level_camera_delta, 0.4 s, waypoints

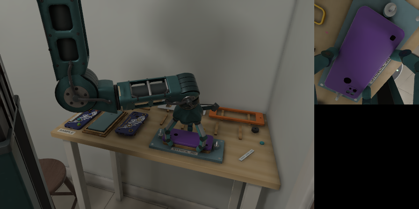R 100 445 602, 2 100 6, -33 6 -94, 99, tips 0 -64 152, 47 27 152, -47 27 153. Base. Camera 483, 0 46 89, 100 0 0

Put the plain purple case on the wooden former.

R499507500499500500485t500509500i495497500m506497500 B500500500
